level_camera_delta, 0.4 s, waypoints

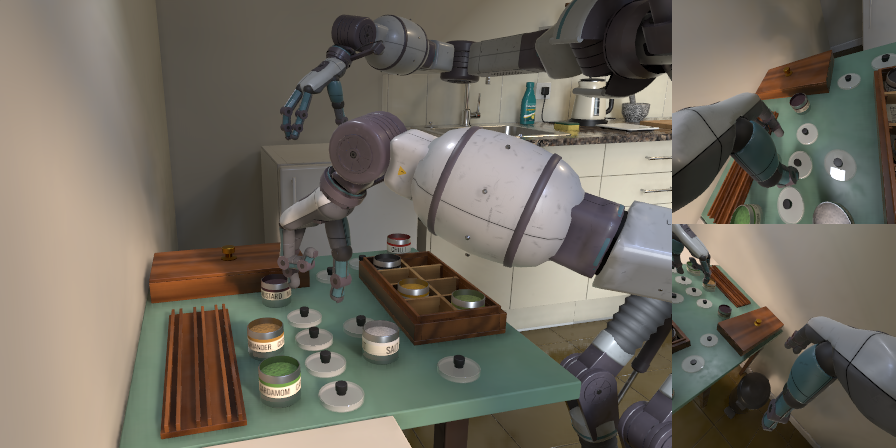R -41 143 1304, -1 100 0, -83 -1 -56, 119, tips 21 -14 152, 30 130 154, 6 130 155. L -36 319 785, 0 100 0, 80 0 -61, 41, tips 22 -16 153, 21 -100 154, 9 -54 93. Base. Camera 1196, 0 28 96, 100 1 0

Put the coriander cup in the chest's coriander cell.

R500500500500500500500t500500500i500500500m500500500 L426515457499497501501t500500500i500499501m500500500 B500500500
